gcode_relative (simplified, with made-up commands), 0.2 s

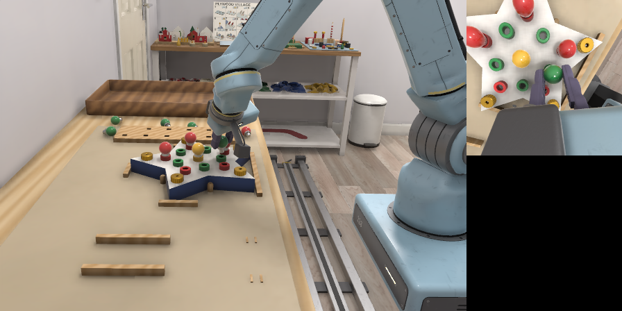R 496 -123 855, 17 -49 -86, -81 -56 16, 25. Base. Camera 497 737 1181, -4 -92 -38, -100 3 3

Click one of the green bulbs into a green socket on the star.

G91 G1 X0.1 Y0.0 Z-4.6 A0.0 B0.0 C0.0 S0.0
